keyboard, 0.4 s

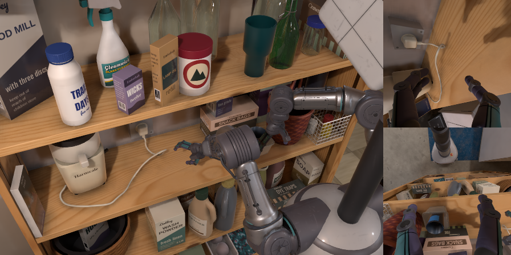R 243 743 752, 0 100 0, -92 0 -39, 83, tips 0 -50 96, 8 49 97, -8 49 97. L -24 835 803, -65 65 39, 56 76 -34, 51, tips 0 32 96, 8 -31 97, -8 -30 97. Camera 927, 0 67 75, 100 0 0

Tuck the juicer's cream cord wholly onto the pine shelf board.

R> d2 L> d2 r1 s2 x1
